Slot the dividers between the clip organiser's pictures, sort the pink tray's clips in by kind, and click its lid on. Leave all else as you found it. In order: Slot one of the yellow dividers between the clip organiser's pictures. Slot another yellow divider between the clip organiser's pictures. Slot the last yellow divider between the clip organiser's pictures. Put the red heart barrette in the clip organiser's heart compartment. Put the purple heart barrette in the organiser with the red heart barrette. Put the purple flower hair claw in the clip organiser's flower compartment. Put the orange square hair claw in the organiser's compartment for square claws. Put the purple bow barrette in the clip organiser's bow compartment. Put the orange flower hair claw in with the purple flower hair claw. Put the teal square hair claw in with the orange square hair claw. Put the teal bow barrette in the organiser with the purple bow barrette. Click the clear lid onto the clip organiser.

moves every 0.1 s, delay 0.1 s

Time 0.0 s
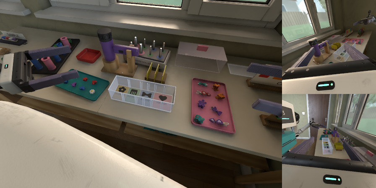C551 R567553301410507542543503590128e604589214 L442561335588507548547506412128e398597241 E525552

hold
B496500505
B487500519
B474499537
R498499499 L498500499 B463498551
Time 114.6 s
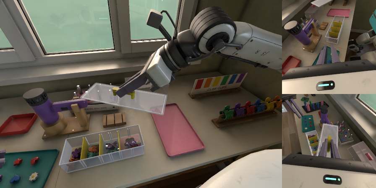C538 R481557322428567518524500597013e602532314 L413578283560565547562500421016e377563182 E470538

R478504474500481500500
R478510474500481500500
R480514476500482500500
R488511485500489500500
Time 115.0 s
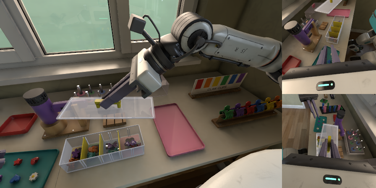C538 R471559311426567496495500600013e594533320 L413578283560565547562500421016e377563182 E470538

hold
hold
hold
hold
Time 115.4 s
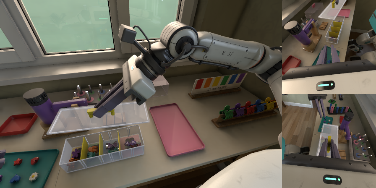C538 R468562307427567489485500599013e590534322 L413578283560565547562500421016e377563182 E470538

hold
R495521493500495500500
R490540488500491500500
R492540491500493501500e495513503
R497528496
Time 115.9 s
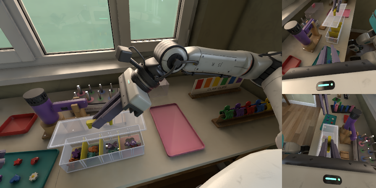C538 R466572304428567483477500597013e589538323 L413578283560565547562500421016e377563181 E470538

R500517499
R501509500
R501503500
R500501500
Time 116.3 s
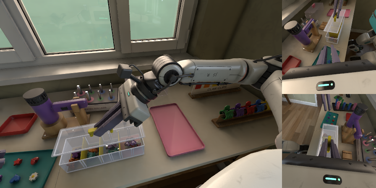C538 R465579304427567483476500597013e589540323 L413578283560565547562500421016e377563182 E470538

hold
hold
R499510499500499499500
R498520499
R499522499
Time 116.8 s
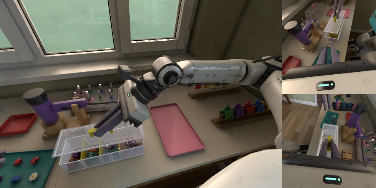C538 R465581303428567482476500597013e588541323 L413578283560565547562500421016e377563182 E470538

R500518499
R500512500
R500508500
R500505500
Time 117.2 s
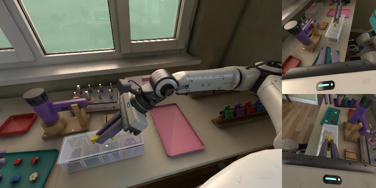C538 R465589303428567482475500597013e588544323 L413578283560565547562500421016e377563182 E470538

R500505500
hold
hold
R500504500
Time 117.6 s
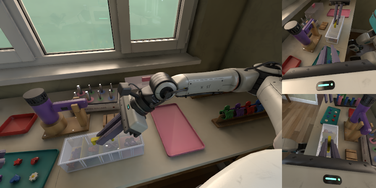C538 R465591303428567482475500597013e588545323 L413578283560565547562500421016e377563182 E470538

R500507500
R500510500
R501513500
R501516500
R501518500
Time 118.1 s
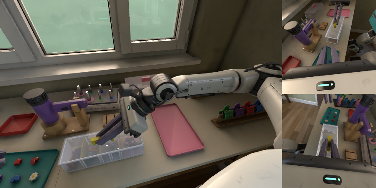C538 R464591304426565482475499597013e588546323 L413578283560565547562500421016e376563182 E470538

R500518500
hold
R501517500
hold
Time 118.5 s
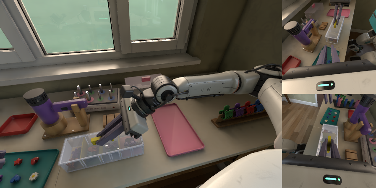C538 R464591304426565482475498597013e589547323 L413578283560565547562500421016e376563182 E470538

R501515500
R501510500
R501505500499500496526
R501503500
hold
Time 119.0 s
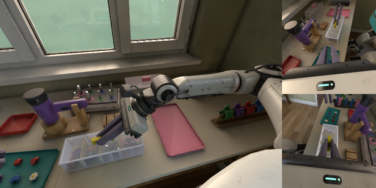C538 R464591303427565482475499597013e589546323 L413578283560565547562500421016e377563182 E470538

hold
R500499500
R500491500
R501480500
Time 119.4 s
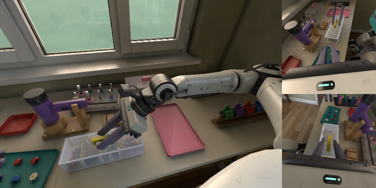C538 R465592303428567482475500597039e588546323 L413578283560565547562500421016e377563182 E470538

R506473501
R512469503e510483495
R519469505e520486490
R524472506e523491487
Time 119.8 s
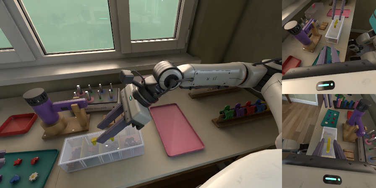C538 R467581304428567482475500597039e591541322 L413578283560565547562500421016e377563182 E470538

R522480505
R515487504
R507493502
hold
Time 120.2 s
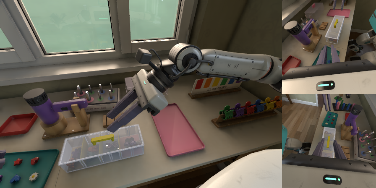C538 R476572306428567482475500597039e599538317 L413578283560565547562500421016e377563182 E470538

hold
hold
hold
hold
